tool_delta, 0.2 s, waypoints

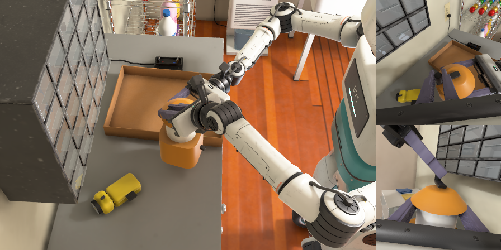R -35 977 743, -69 0 -73, -73 0 69, 88. L -49 908 725, -50 65 58, 75 -1 66, 18. Camera 1215, 0 80 60, 100 0 0

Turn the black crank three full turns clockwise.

R502498499500500499490 L527507531501501500498
